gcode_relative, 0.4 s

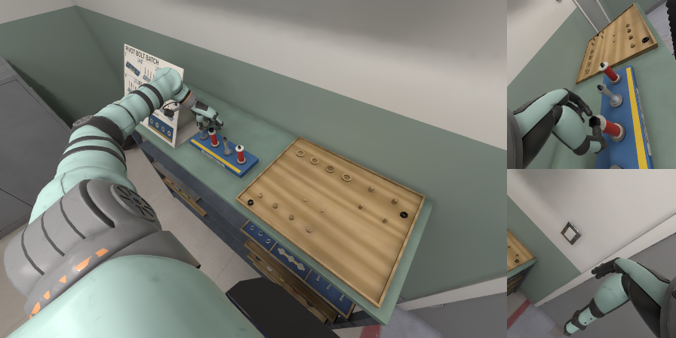R 406 -350 507, 0 0 -100, 100 0 0, 81, tips 13 -10 103, 18 89 104, 3 90 105. L 431 567 94, 0 0 -100, -61 79 0, 13, tips 14 -21 91, 14 -57 92, 6 -36 56. Base. Head 40 47. Camera 98 52 581, 45 44 -77, 64 -76 -6

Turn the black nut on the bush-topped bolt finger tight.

T1 G91 G1 X-0.3 Y0.3 Z0.2
T2 G91 G1 X-1.3 Y2.2 Z-0.9 A0.6 B0.6 C34.5 S12.4
T2 M100 (index) 0.3 -0.8 -0.9
T2 M100 (middle) 0.0 -1.0 3.2
